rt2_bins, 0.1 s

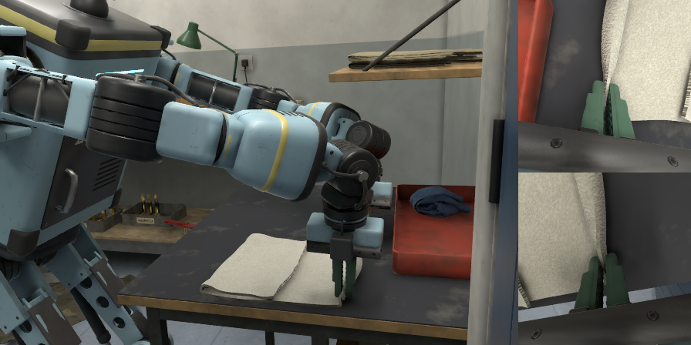R 614 -147 800, -4 11 -99, 100 -1 -4, 6. L 617 46 802, -6 -44 -90, -100 2 5, 5. Base. Camera 708 -872 1175, -29 93 -24, 96 29 -5

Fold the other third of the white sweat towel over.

0 124 128 136 128 124 129 242 124 128 136 129 116 130 255 128 128 128
